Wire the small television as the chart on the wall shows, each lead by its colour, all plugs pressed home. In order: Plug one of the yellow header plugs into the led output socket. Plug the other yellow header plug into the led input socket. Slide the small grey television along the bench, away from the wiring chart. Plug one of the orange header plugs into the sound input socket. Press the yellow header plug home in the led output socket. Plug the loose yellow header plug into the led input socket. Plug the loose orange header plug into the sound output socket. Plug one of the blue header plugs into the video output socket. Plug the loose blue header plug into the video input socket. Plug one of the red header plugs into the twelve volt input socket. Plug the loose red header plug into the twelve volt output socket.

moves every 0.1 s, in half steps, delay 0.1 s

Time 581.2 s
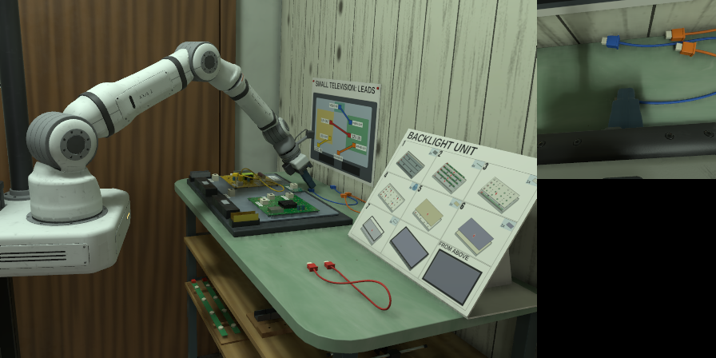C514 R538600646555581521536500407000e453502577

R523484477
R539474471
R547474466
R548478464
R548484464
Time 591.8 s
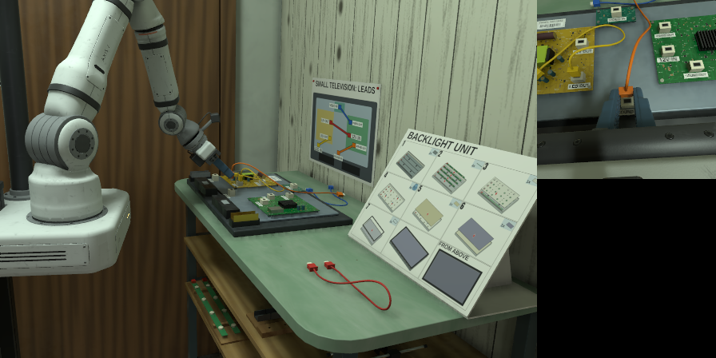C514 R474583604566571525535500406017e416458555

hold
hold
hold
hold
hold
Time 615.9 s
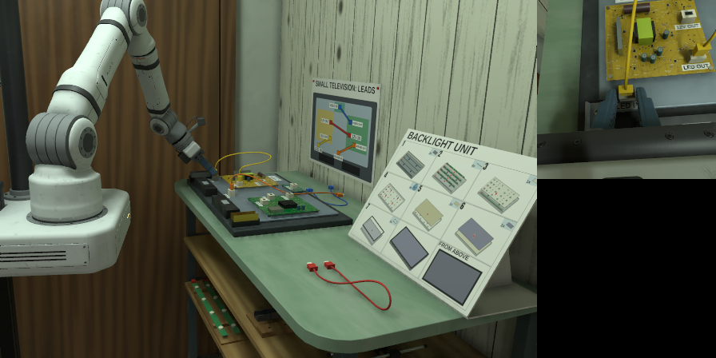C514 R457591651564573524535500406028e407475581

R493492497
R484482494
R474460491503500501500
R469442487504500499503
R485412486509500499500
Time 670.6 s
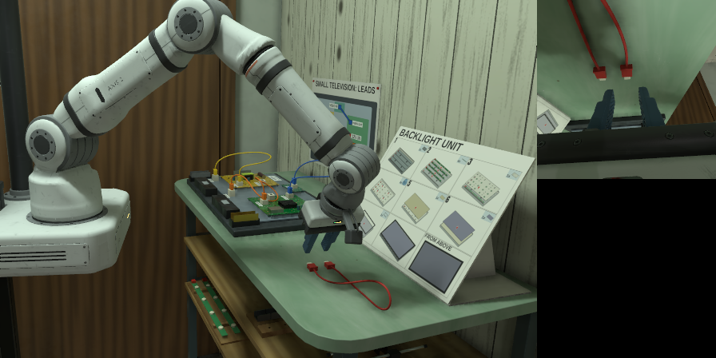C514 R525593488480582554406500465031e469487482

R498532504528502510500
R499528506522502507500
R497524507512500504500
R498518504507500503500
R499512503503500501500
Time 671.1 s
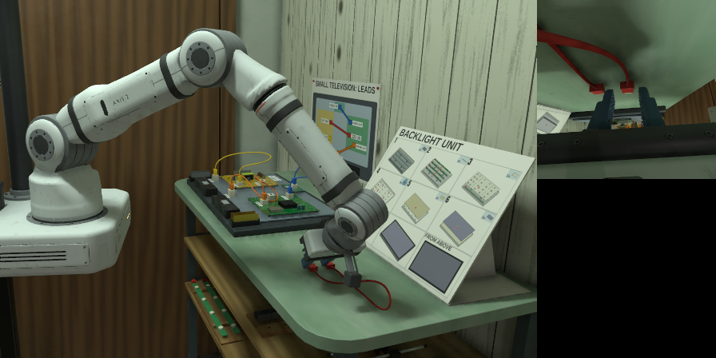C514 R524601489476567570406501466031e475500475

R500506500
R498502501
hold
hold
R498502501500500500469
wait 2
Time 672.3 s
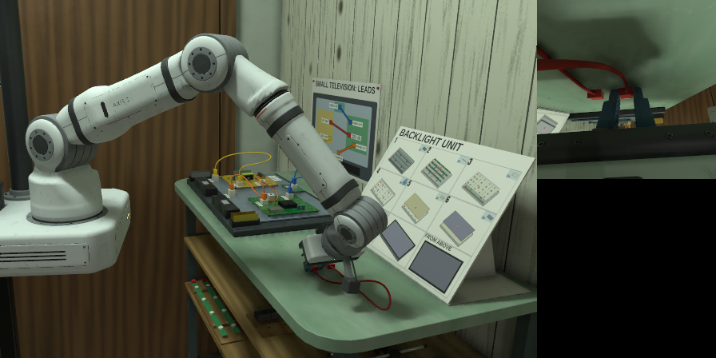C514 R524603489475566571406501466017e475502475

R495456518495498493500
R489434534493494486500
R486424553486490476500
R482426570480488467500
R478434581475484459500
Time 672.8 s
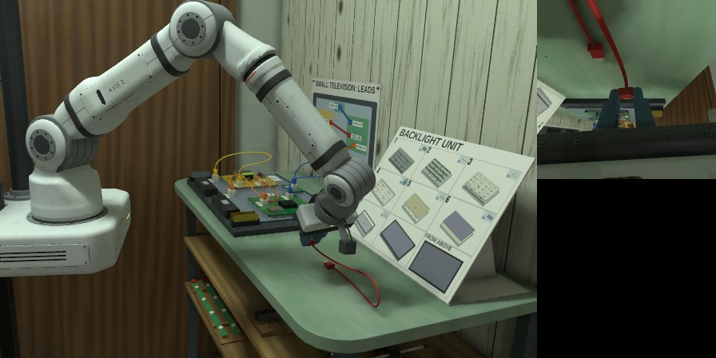C514 R522588500483576563409512461017e466482485

R476446582472480456500
R478456581471478454500
R480464577471476454500
R480468577471476454500
R479472575471474454500
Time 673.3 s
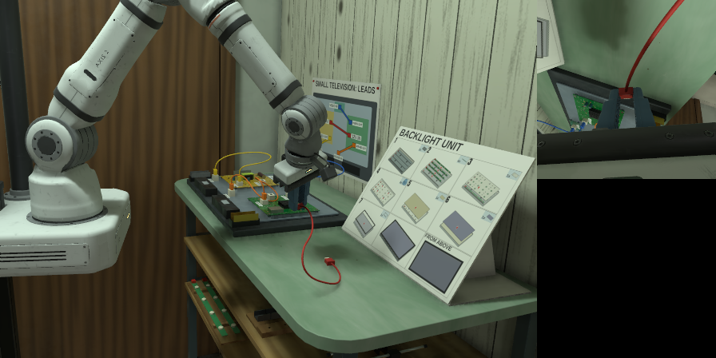C514 R516577520507591541428532439017e445460504

R480476574473472453500
R483478575473468453500
R483482575471468454500
R483484575471468454500
R481486576472466456500
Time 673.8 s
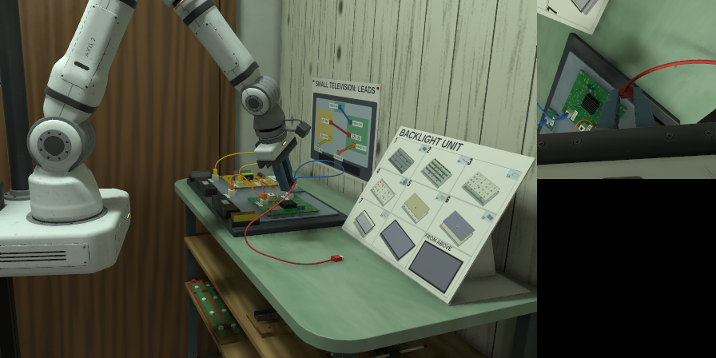C514 R512572539536591523462536415017e428451516

R483486577473466458500
R483488582473466458500
R485488585475466459500
R483490589475466459500
R484494593476466461500
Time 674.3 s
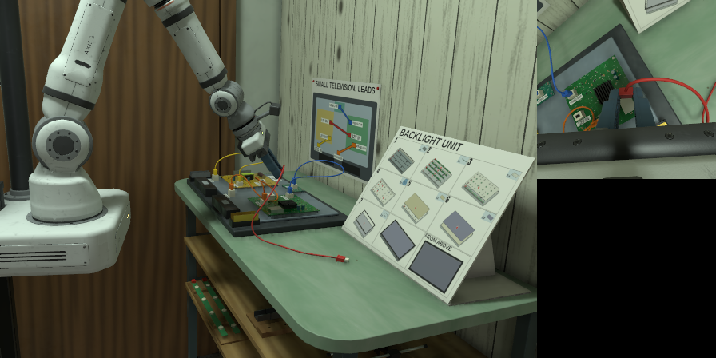C514 R508569560561577517501521402017e422450525

R482498602477464463500
R484506608479466466500
R484516608485470474500
R487530601492476488500
R492542581497484499500
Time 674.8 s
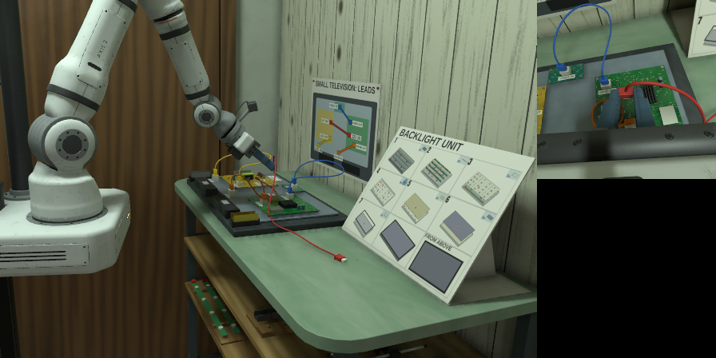C514 R504571584573564523528502404017e424453537

R497550553496490505500
R498546528496494505500
R499534513496496505500
R499518506
R500508500
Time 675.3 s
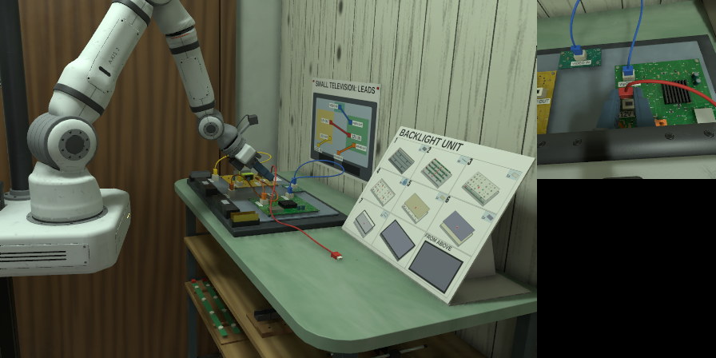C514 R503582594570567526535500406017e431460549

hold
hold
hold
R500510500498500504500
R499520498497500507500
R501524497496500508500
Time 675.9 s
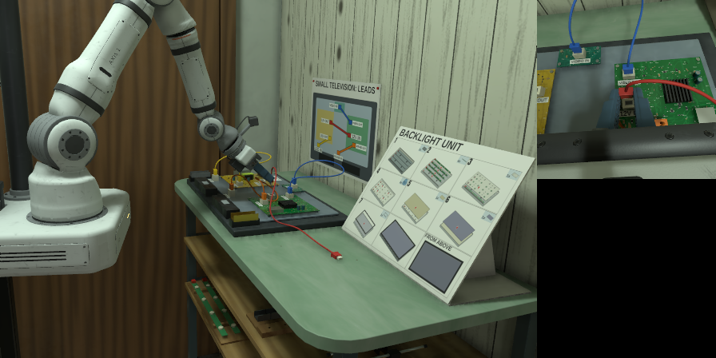C514 R503583594568568525535500406017e432461549

R501522497496500508500
R499518498
R500514500
R500512500
R500510500
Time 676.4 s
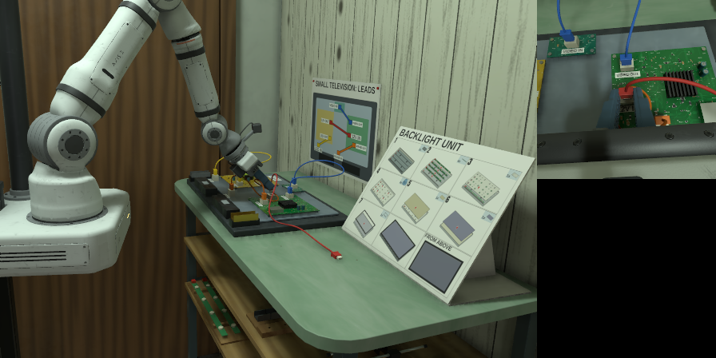C514 R503588593566572524535499406017e434463551

R500510500
R500512500
R500516500
R500520500
R500524500
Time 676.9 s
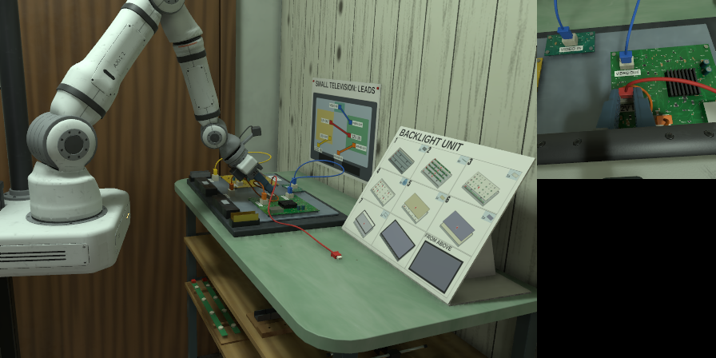C514 R503590594566571524535499406017e436465553

R500524500
R500518500
hold
R499510498
R499504498
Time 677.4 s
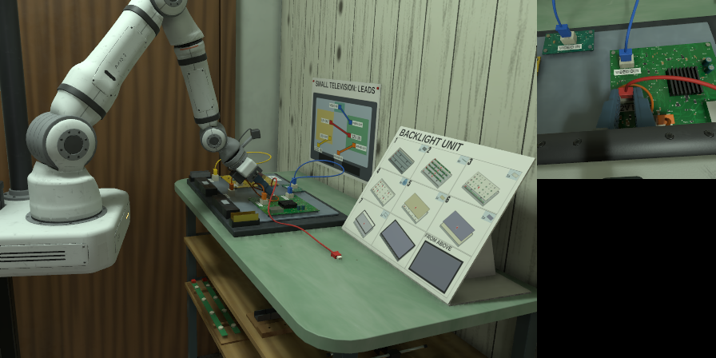C514 R503591594567570525535499406017e437466553

R499498498
R500494500
R500492500
hold
R499498498
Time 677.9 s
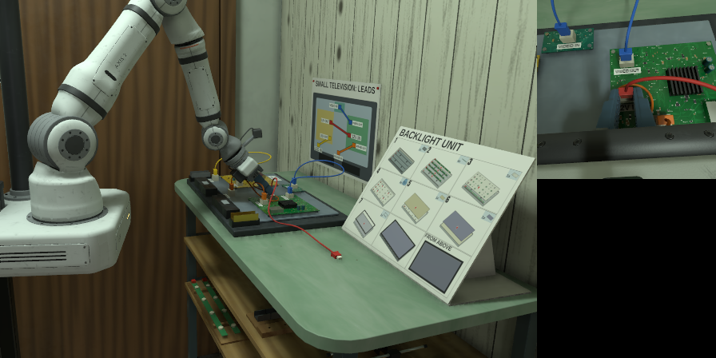C514 R503591594565572524535499406017e436465552

R499506498
R499512498
R500516500
R500512500
R500506500
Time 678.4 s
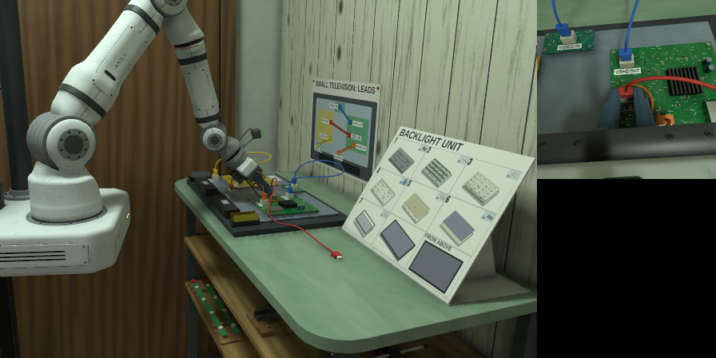C514 R503591594567570524535499406017e437465553

hold
hold
hold
R500500500500500500500
hold
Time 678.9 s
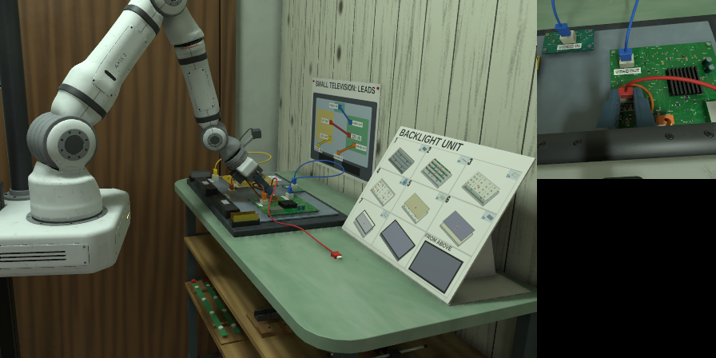C514 R503591594566571524535499406017e436465553

hold
hold
R500500500500500500511
hold
hold
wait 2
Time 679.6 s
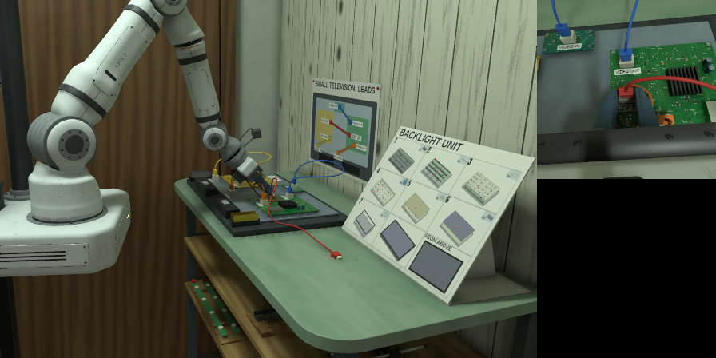C514 R503591594566571524535499406028e436465553

R493492497
R484482494
R468464488
R456450482
R457432462503504498503
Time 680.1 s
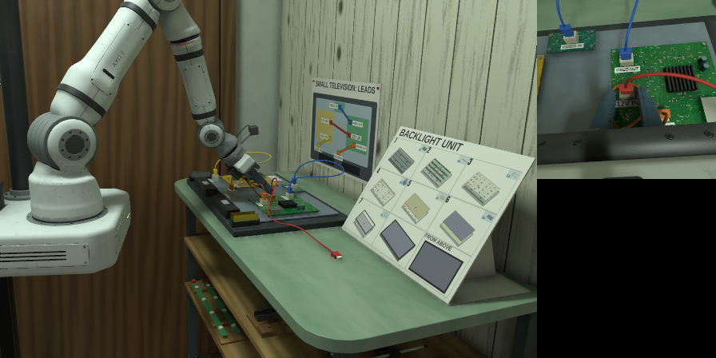C514 R499587592566571524535499406028e430460549

R467418440508510494503
R485426428519528496503
R501446431530544501500
R517466440535556505500
R523474445538560506500
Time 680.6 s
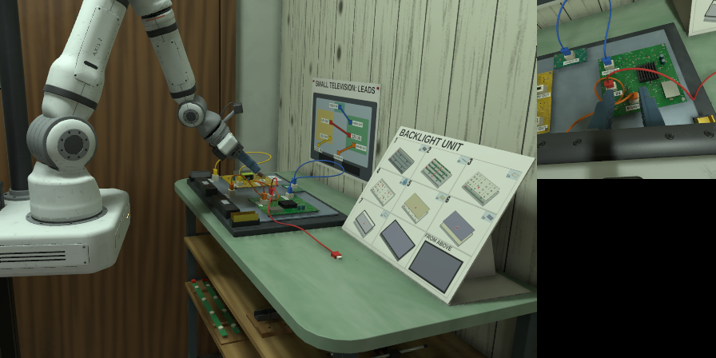C514 R494570577572567520514514402031e417450534

R523480448539560505500
R522484451541560503500
R524488454541560503500
R526488456543560502500
R526490456542560501500
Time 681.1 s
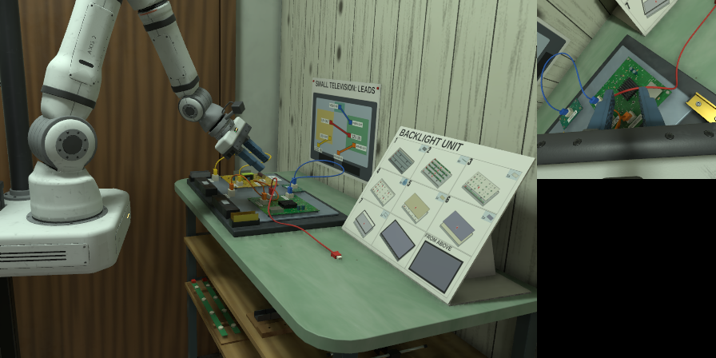C514 R500566565576565505464547419031e417449530

R525492459540560499500
R526494460540560499500
R526494460542560498500
R526494460543562495500
R526496460542562493500
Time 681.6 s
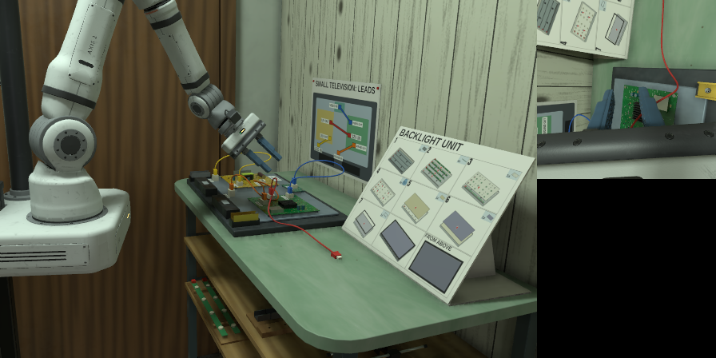C514 R506564554575566489434569470031e419450530

R526498463540560495500
R527500462540560492500
R526500460540562492500
R526500460539562490500
R527500462539562490500
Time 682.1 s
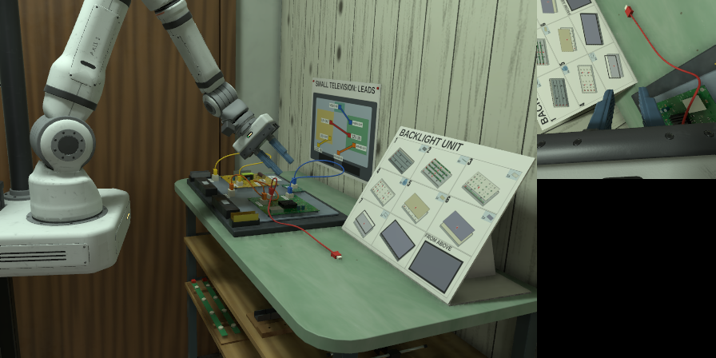C514 R513564544569568474440573532031e424451529

R526502463538562488500
R525504461537562487500
R526504460537562487500
R526506460537562487500
R526508460536562485500
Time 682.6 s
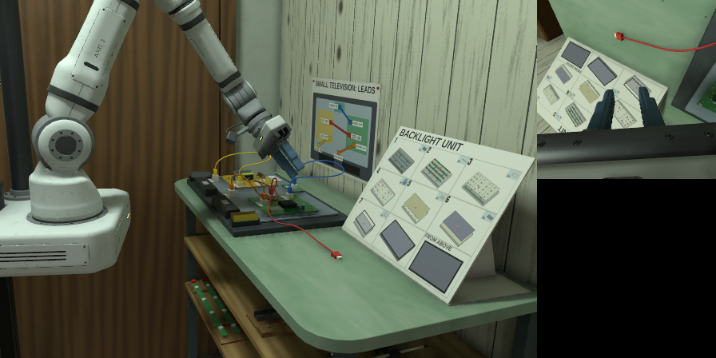C514 R519564535560571464474560575031e429453529

R526510460533564485500
R526512460533564485500
R526514460533564485500
R525516459532564483500
R527518458530564484500
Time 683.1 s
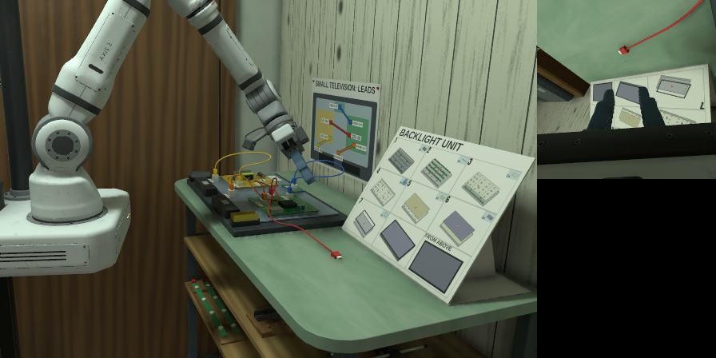C514 R526567524546577456534531589031e439457527

R528524459530564484500
R529530461529564485500
R528536459526564485500
R527544462523560487500
R525552466520554491500
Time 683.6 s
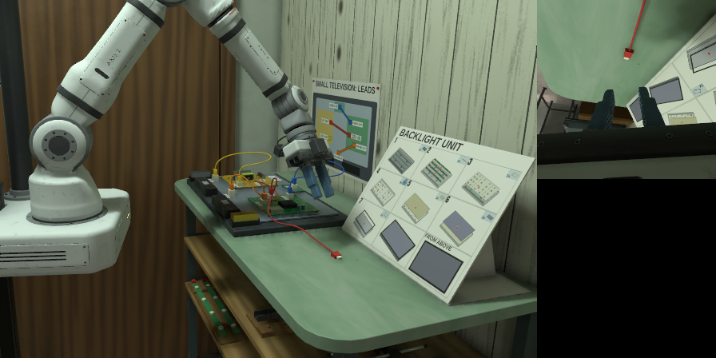C514 R533574515532583454577505564031e448462525

R522558475512536497500
R516560484504518502500
R510550493499504506500
R503534498
R502516499
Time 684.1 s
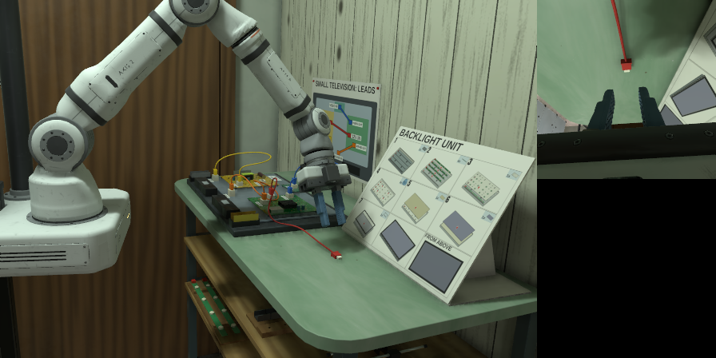C514 R538588509521586454591499540031e460472523

R499504498501500502500
hold
R500498500500500500500
hold
hold
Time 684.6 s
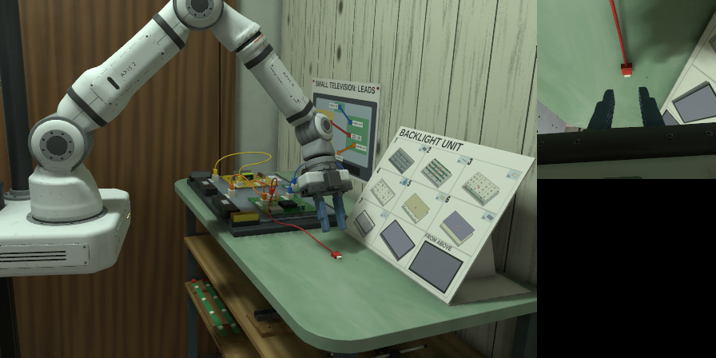C514 R538590509520587454591500541031e461473524

R501514497493500497500
R504528495487502495500
R505542494478502493500
R505544494476502490500
R503542493479502490500
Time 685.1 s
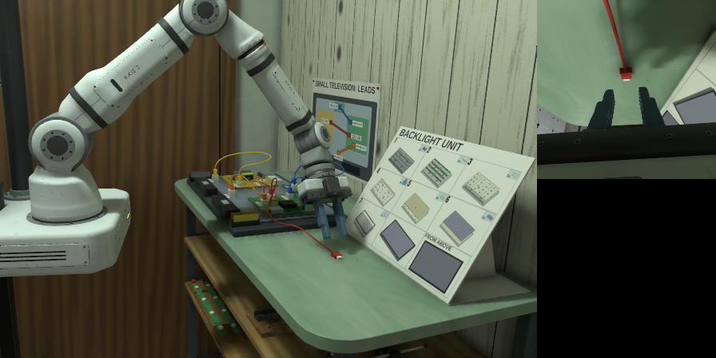C514 R539596508523581445592501540031e466480528

R503534493485502493500
R504524495
R502516496497500499500
hold
hold
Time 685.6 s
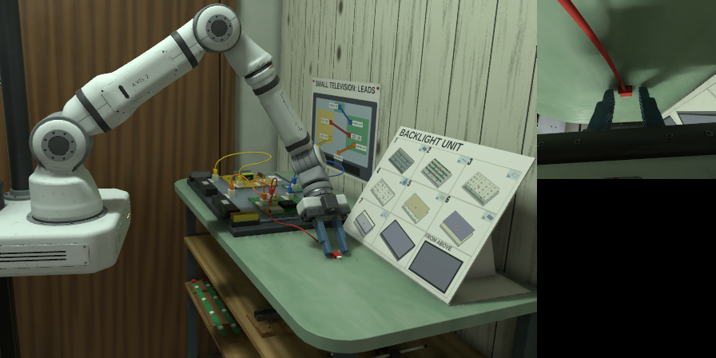C514 R540603507525574438592501538031e470485530

hold
R500500500500500500469
hold
hold
hold
hold
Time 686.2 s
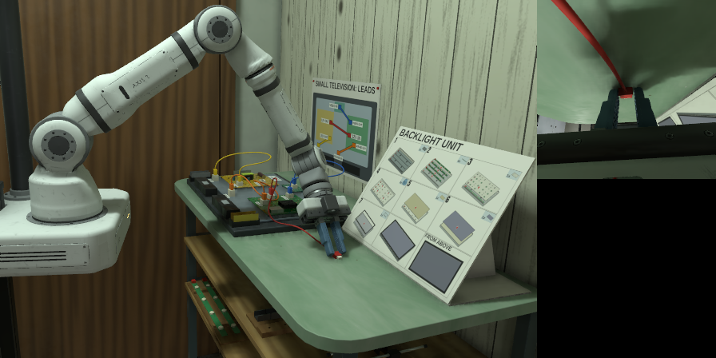C514 R540603507525574438592501538018e470485530

hold
R497490499
R496474501501500497500
R488450503504500495500
R472426509507502493500
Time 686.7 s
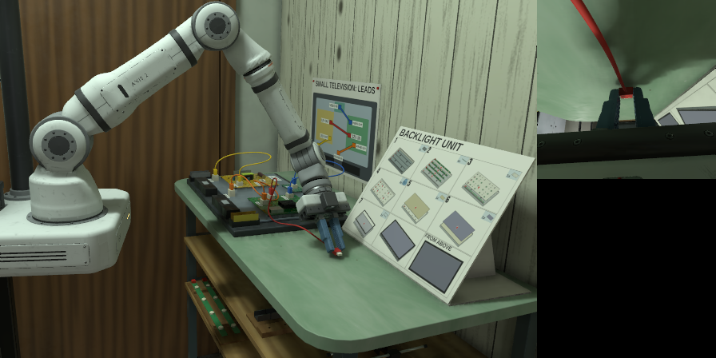C514 R539598507526575439592499539017e467481529

R455410516518508490500
R439410527533516487500
R431420537544524487500
R427430545550526488500
R428442551553528488500
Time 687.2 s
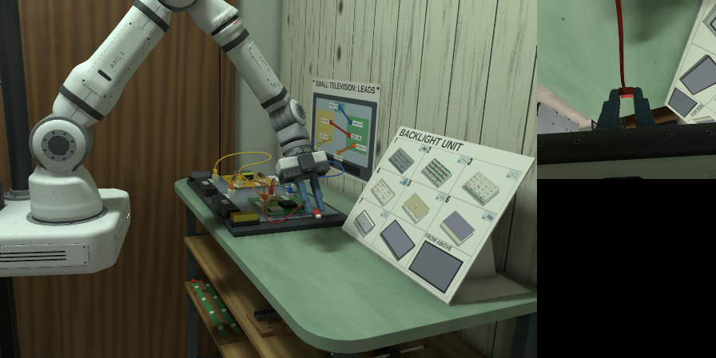C514 R524577515528586458595480522017e445460524

R429452556554528487500
R432460561554530487500
R436464566554530487500
R439470571554532487500
R440472572553532486500
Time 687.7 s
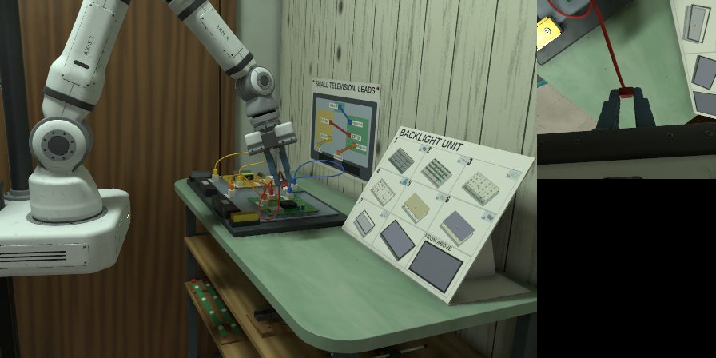C514 R509568528532594489594467489017e426450519

R442476578553532486500
R442476586551532487500
R446480588550532488500
R452482589545530488500
R453484590542528491500
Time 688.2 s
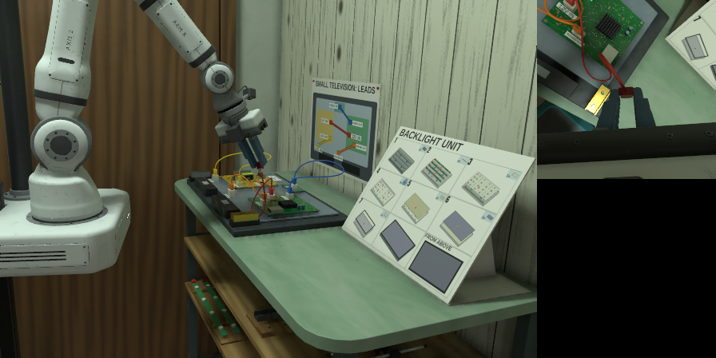C514 R493561551546586521579470447017e405445515

R452482600539528490500
R452484608538528491500
R459486603530524494500
R467488590522520497500
R474490586519518499500
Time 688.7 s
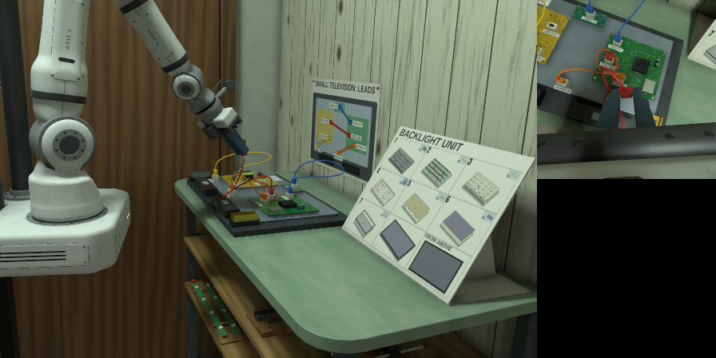C514 R483558574558575532563484424017e401444518

R476492599519520499500
R477494615519524499500
R482498626516526499500
R488502627516526501500
R499508626514522503500
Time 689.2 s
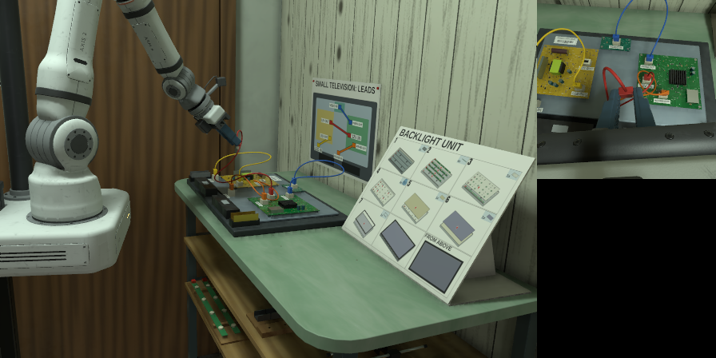C514 R478557599564571530548495412017e405446528

R511512626513518501500
R527522625509510499500
R541532617506504498500
R556550600
R565564577502502499500
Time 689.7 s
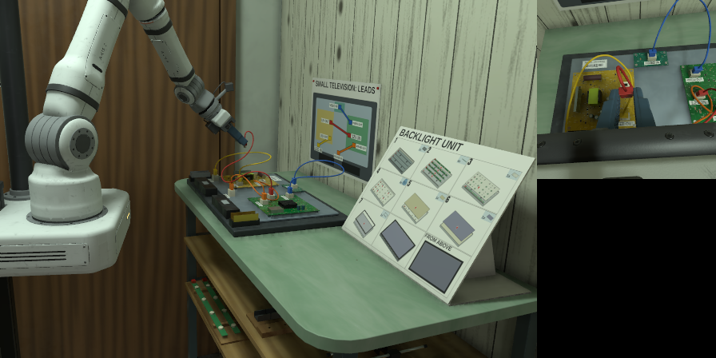C514 R485565632567569528537502407017e416459557

R556570547498504501500
R540566523497504502500
R522548507497502502500
R512532499
R507522493498500501500
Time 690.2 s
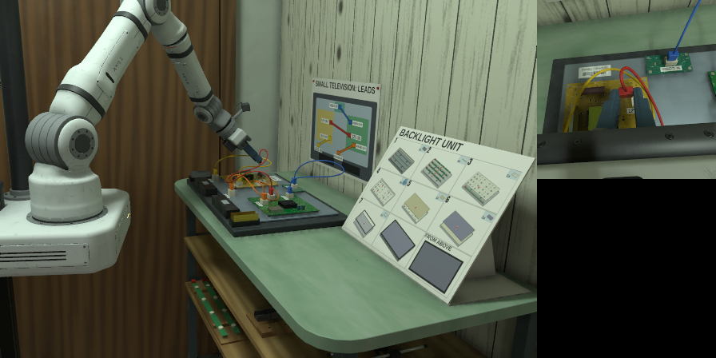C514 R494578639567570525534501406017e424469569

R507518485
R509512482
R509506482
R505502487
hold
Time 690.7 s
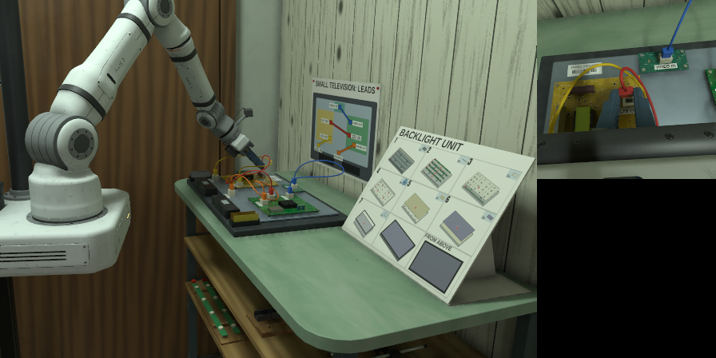C514 R496582636566571525535500406017e426470569

hold
hold
R501510502
R501520502
R501526502498500501500
R501522502499500503500
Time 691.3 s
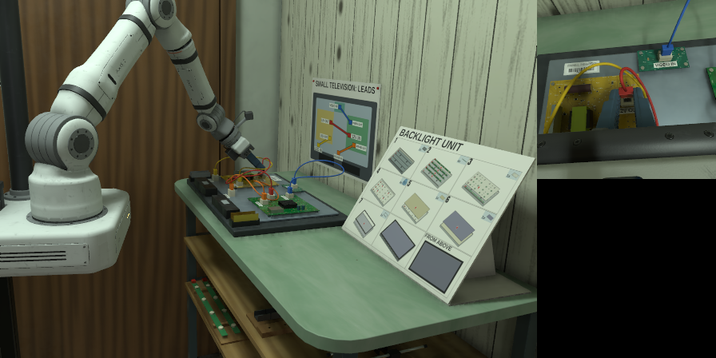C514 R497585636566571524534500406017e427472570

R500520500
R500516500
R500512500
R500510500
R500512500
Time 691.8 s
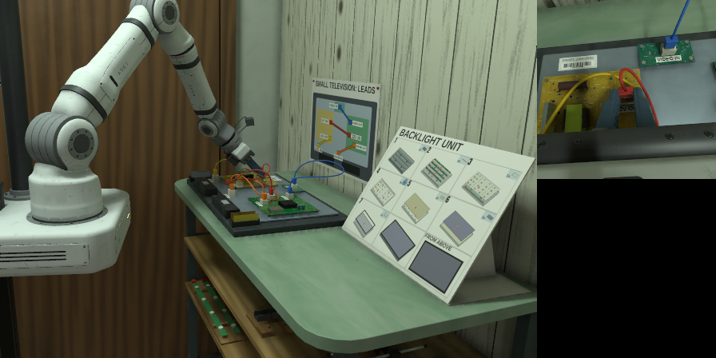C514 R497589636565572524534500406017e428474572

R500512500
R500516500
R500520500
R500526500
R500528500
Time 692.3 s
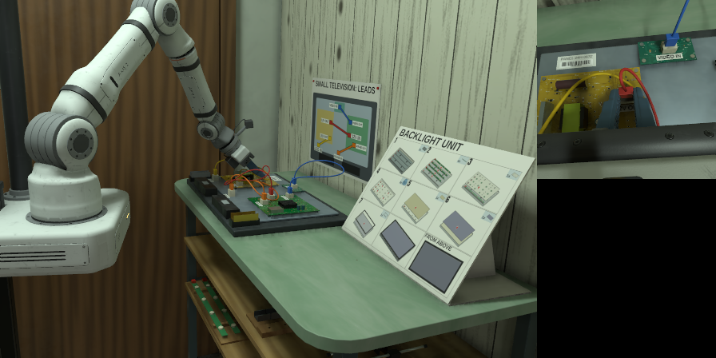C514 R497591636566571525534501406017e429476573

hold
hold
R502512499
R502506499
R502500499
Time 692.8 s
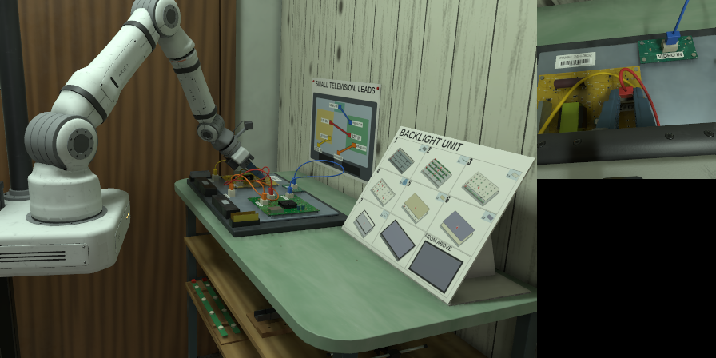C514 R497591636566571525534501406017e429476574

R502494499
hold
hold
R500500500
R500506500
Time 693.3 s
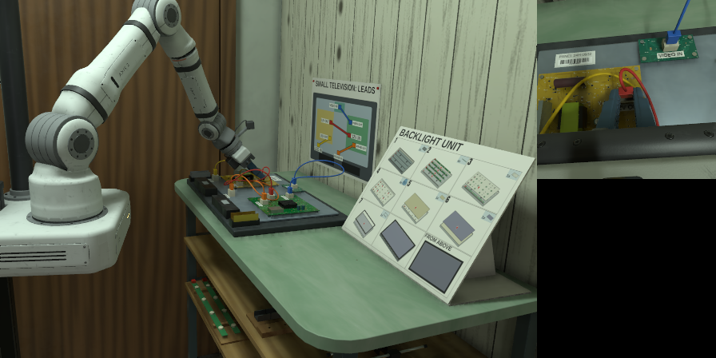C514 R497591636565572524535501406017e429475573

R500512500
R500518500
R502512499
R502508499
R502506499
